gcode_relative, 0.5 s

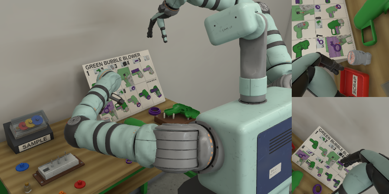R 553 -70 430, 0 0 -100, 100 0 0, 81, tips 13 -10 103, 18 89 104, 3 90 105. L 657 151 115, 16 44 -88, -76 63 17, 58, tips 11 -4 103, 19 -74 108, 3 -75 106. Base. Camera -278 600 674, 72 -54 -43, -59 -81 2

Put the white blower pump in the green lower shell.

T1 G91 G1 X-0.1 Y-2.4 Z-0.1
T2 G91 G1 X16.8 Y-72.1 Z-18.5 A10.7 B-7.8 C14.2 S59.3
T2 M100 (thumb) 0.9 -0.2 1.0
T2 M100 (index) -1.3 0.0 -1.7
T2 M100 (middle) 0.9 0.4 -1.3
